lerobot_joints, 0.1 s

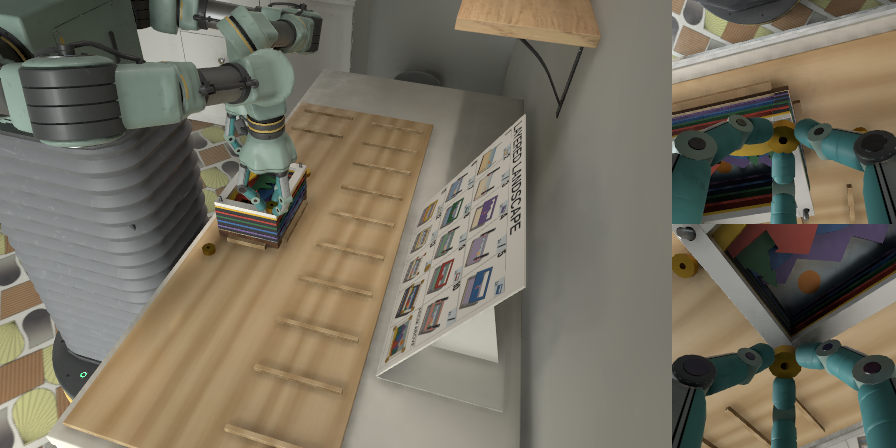R joints 108 25 -111 103 -103 89 -158, 482 -99 937, 0 -1 -100, 91 41 -1, 19, tips 0 -17 146, 16 9 146, -15 9 147. L joints 79 22 -72 122 -143 137 154, 379 58 936, 0 0 -100, -28 96 0, 19, tips 0 18 146, 16 -9 146, -14 -8 147. Torso joints 325. Base. Camera 770 -735 1499, -19 73 -66, 96 28 3
{"right_j1.pos": 107.8, "right_j2.pos": 25.1, "right_j3.pos": -110.6, "right_j4.pos": 102.6, "right_j5.pos": -102.9, "right_j6.pos": 89.0, "right_j7.pos": -157.7, "right_grip.pos": 14, "right_thumb_x.pos": 0.0, "right_thumb_y.pos": -16.6, "right_thumb_z.pos": 146.5, "right_index_x.pos": 15.8, "right_index_y.pos": 9.4, "right_index_z.pos": 146.1, "right_middle_x.pos": -15.4, "right_middle_y.pos": 9.0, "right_middle_z.pos": 146.6, "left_j1.pos": 79.1, "left_j2.pos": 21.8, "left_j3.pos": -71.6, "left_j4.pos": 122.5, "left_j5.pos": -142.9, "left_j6.pos": 136.8, "left_j7.pos": 153.6, "left_grip.pos": 13, "left_thumb_x.pos": 0.0, "left_thumb_y.pos": 17.6, "left_thumb_z.pos": 146.4, "left_index_x.pos": 16.0, "left_index_y.pos": -8.6, "left_index_z.pos": 146.4, "left_middle_x.pos": -14.0, "left_middle_y.pos": -8.5, "left_middle_z.pos": 146.6, "t1.pos": 324.9, "forward.pos": 0.0, "left.pos": 0.0, "turn_left.pos": 0.0}

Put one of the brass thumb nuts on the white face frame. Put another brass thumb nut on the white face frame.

{"right_j1.pos": 107.5, "right_j2.pos": 25.2, "right_j3.pos": -110.7, "right_j4.pos": 102.8, "right_j5.pos": -103.2, "right_j6.pos": 88.7, "right_j7.pos": -157.4, "right_grip.pos": 3, "right_thumb_x.pos": 0.0, "right_thumb_y.pos": -9.5, "right_thumb_z.pos": 143.4, "right_index_x.pos": 7.4, "right_index_y.pos": 4.2, "right_index_z.pos": 142.6, "right_middle_x.pos": -6.3, "right_middle_y.pos": 2.9, "right_middle_z.pos": 142.2, "left_j1.pos": 78.7, "left_j2.pos": 21.9, "left_j3.pos": -71.8, "left_j4.pos": 122.6, "left_j5.pos": -143.2, "left_j6.pos": 136.6, "left_j7.pos": 153.7, "left_grip.pos": 3, "left_thumb_x.pos": 0.0, "left_thumb_y.pos": 11.0, "left_thumb_z.pos": 144.0, "left_index_x.pos": 5.8, "left_index_y.pos": -2.8, "left_index_z.pos": 141.4, "left_middle_x.pos": -4.9, "left_middle_y.pos": -3.4, "left_middle_z.pos": 142.5, "t1.pos": 324.9, "forward.pos": 0.0, "left.pos": 0.0, "turn_left.pos": 0.0}
